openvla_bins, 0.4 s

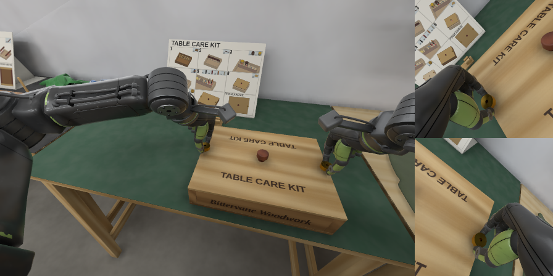R 298 65 437, 0 78 62, 23 -61 76, 12, tips 15 28 124, 15 64 125, 7 45 62, -10 43 56, -22 42 51. L -8 19 492, 0 78 63, -43 57 -70, 11, tips 15 -29 124, 15 -65 125, 7 -45 63, -10 -43 56, -22 -42 51. Base. Camera 416, 0 -78 -63

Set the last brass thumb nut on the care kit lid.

128 129 129 128 128 128 0 128 128 128 128 128 128 128 128 128 128 128 128 128 128 128 129 129 129 128 128 128 0 128 128 128 128 128 128 128 128 128 128 128 128 128 128 128 128 128 128
